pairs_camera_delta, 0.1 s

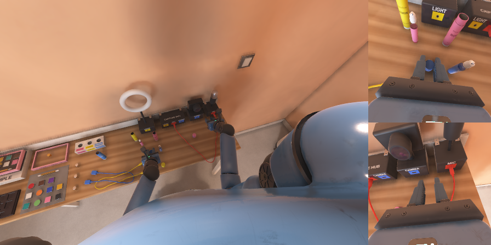R 165 -17 930, -25 -27 93, 95 -27 17, 26. L -203 178 870, -22 -27 94, 96 -25 15, 24. Base. Camera 1656, 0 -53 -85

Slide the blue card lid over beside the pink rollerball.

R: rotation rx=+0.0 ry=+0.0 rz=+0.1 | L: position x=-17 y=-2 z=-8 grip=-3 | base forward=+0 left=+0 turn_left=+0.0
